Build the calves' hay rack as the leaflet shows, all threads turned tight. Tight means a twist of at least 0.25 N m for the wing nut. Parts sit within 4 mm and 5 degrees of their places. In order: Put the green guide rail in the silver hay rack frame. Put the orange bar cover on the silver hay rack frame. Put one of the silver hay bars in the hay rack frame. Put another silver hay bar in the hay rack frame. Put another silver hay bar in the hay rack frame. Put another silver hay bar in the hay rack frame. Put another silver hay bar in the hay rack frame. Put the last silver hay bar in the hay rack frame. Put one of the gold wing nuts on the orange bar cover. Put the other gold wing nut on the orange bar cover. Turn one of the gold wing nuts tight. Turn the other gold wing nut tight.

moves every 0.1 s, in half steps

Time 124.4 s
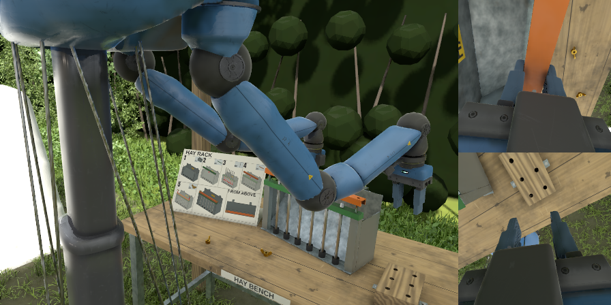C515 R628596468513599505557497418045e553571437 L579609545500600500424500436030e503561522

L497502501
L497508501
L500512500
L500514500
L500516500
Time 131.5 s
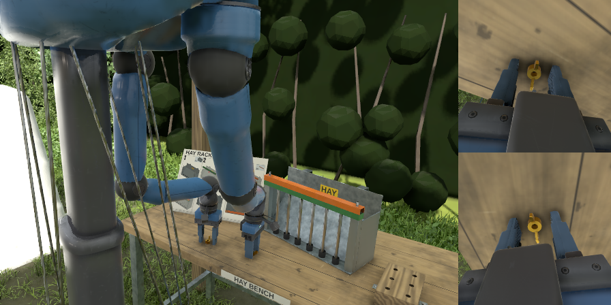C515 R528672532500600500548500588045e510580461 L487672550499600500596501472045e430594497

R500500500500500500460 L500500500500500500460
R500500500500500500460 L500500500500500500460
R500500500500500500460 L500500500500500500460
L500500500500500500462
R501500498
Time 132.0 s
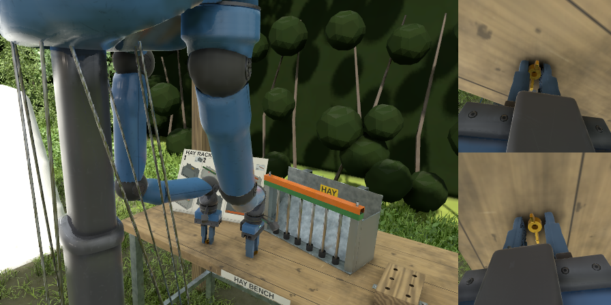C515 R528672531500600500548500588022e510580461 L487672550499600500596501472018e430594497

R500500500500500500471
R500500500
hold
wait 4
L502500501
hold
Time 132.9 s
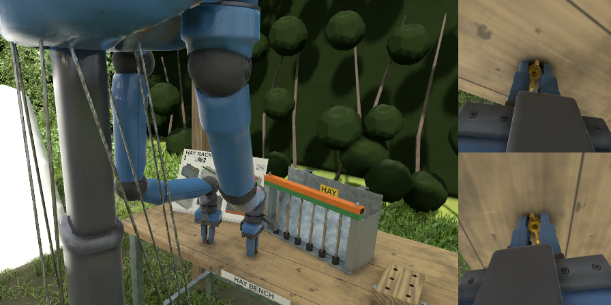C515 R528672531500600500548500588018e510580461 L487672551500600500596500472018e431594497

hold
hold
R500480500 L500484500501500498500
R501458498 L500462500503500495500
R501428498 L500430500506500494500
R501400498 L500404500507500493500
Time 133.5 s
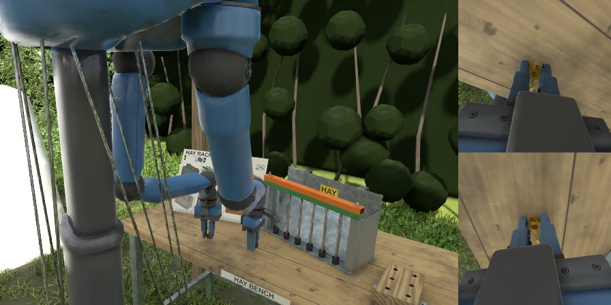C515 R529663531500600500548500588018e509583457 L487663551502600503596498472018e428594495

R506378499 L503384499508500491500
R513370499 L502374501509500489500
R522368499501498498500 L502370501509502489500
R529370499502498497500 L503370502510502492500
R536380499505498496500 L503380502510500492500
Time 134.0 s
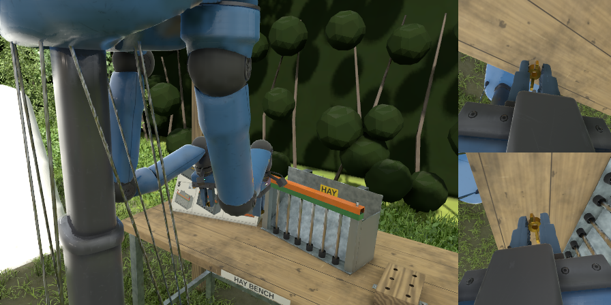C515 R533628531501600502547498588018e510584454 L488629551512599512595492470018e424593492

R542396501508498498500 L502394501508500491500
R538426500508498498500 L502422501504502493500
R529454499507498497500 L502450501503502495500
R516480501 L502474501
R506494501501500498500
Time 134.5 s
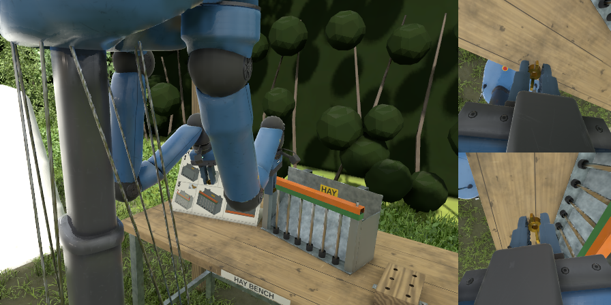C515 R541611531503600508545491589018e513582457 L488611551518597516594488469018e427594494

hold
hold
R498498499
R498488499e498490499 L498490499e498490499
R500472500e500474500 L498472499e498474499
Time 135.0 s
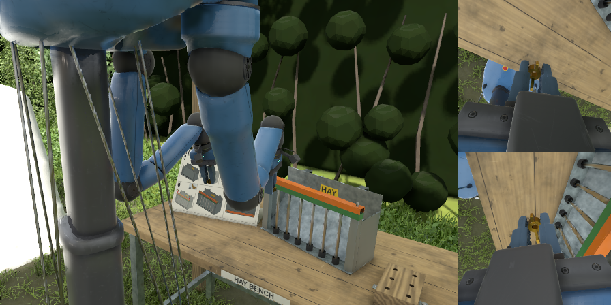C515 R541609531504600508545491589018e513581456 L488609551518597516594488469018e427593494

R500458500e500462500 L500458500e502462501
R500452500e502458501 L500452500e502460504
R500452500e502458501 L500452500e502460504
R500460500e500460500 L500460500e500460500
R500474500e499466494 L500474500e494462494
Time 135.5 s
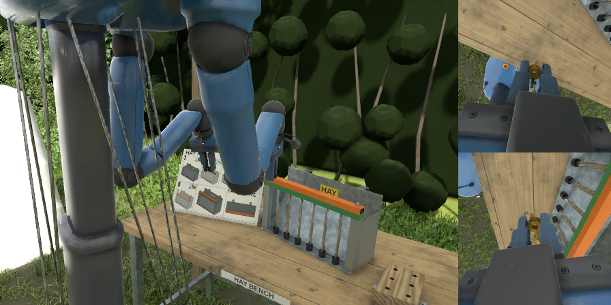C515 R542597531504600509545491589018e514570457 L488597551518597516594488469018e428582495

hold
hold
hold
hold
hold
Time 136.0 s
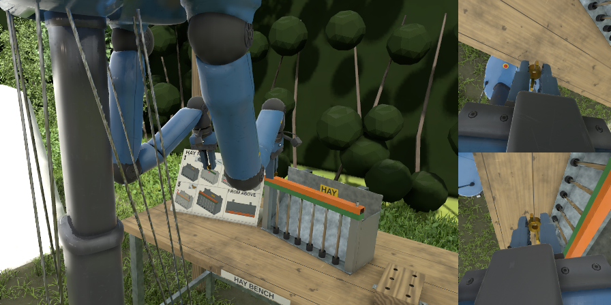C515 R542596531504600509545491589018e513568457 L488596551518597516594488469018e427579494

R515498495 L515498507500494500500
R536498487 L530498516500488500500
R562500480 L553498529500482500500
R586500472 L577498539498476499500
R607500465496502502500 L597498549497470498500
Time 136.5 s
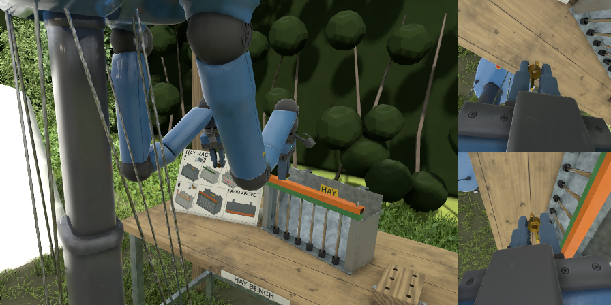C515 R554596527504600509545491589018e519567456 L499596557516597518598487482018e437580503

R619500461493502503500 L607498555494466499500
R622498461494500501500 L610498555491464499500
R620498460494500501500 L608498554487464501500
R618496459494500501500 L606498553485466505500
R617496460496500500500 L603496550483466508500
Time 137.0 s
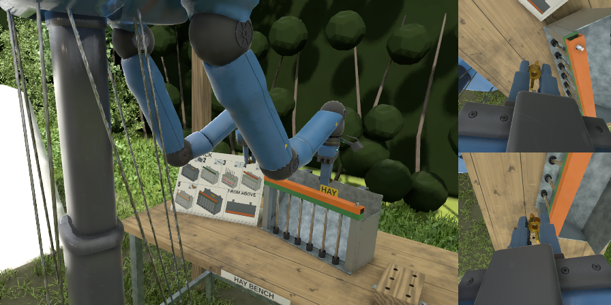C515 R588596516500600503546497589018e536559457 L529596573508599512598490517018e466572524

R608498464496502500500 L591496543482470510500
R594500467497502501500 L576500536482476510500
R564504477 L552506526489482507500
R536510487498500499500 L530510516494488501500
R513506494 L510508506
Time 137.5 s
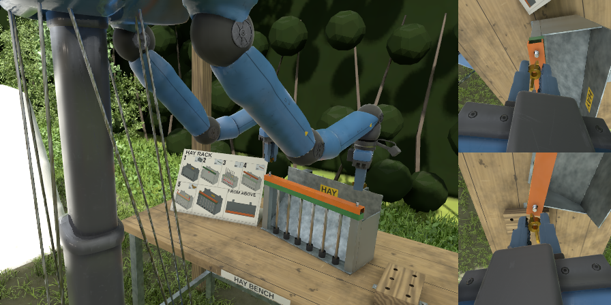C515 R610598509500600500547500588018e549550457 L548597582499600500593501538018e484557537

hold
hold
hold
R500514500 L502514501
R499530502 L502528501
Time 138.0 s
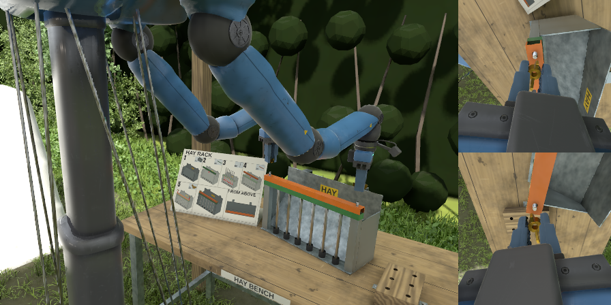C515 R610598509500600500547500588018e549550457 L547598582500600500592500538018e484557537

R499538502 L500536500
R497536501500502500500 L498536499501502498500
R497528501 L498528499
R497518501 L498520499
R498514499 L500516500
